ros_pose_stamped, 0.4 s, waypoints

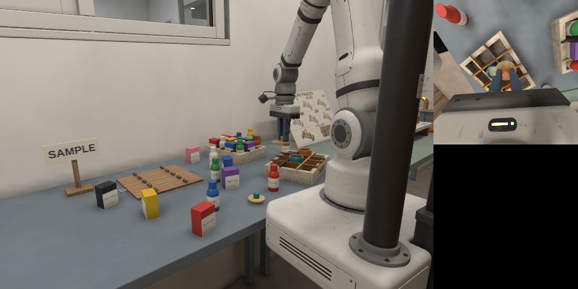R 424 -115 133, 0 1 -100, 100 -9 0, 17. Base. Camera -289 583 368, 83 -49 -25, -51 -86 -3
pose: {position: {x: 0.4243, y: -0.1147, z: 0.1330}, orientation: {x: -0.739, y: -0.674, z: -0.003, w: 0.003}}
gripper: {position: 0.0165}
base: {forward: 0.0000, left: 0.0000, turn_left: 0.000}

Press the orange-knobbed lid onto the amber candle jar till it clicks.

pose: {position: {x: 0.4252, y: -0.2123, z: 0.1264}, orientation: {x: -0.739, y: -0.674, z: 0.001, w: 0.000}}
gripper: {position: 0.0000}
base: {forward: 0.0001, left: 0.0000, turn_left: 0.000}
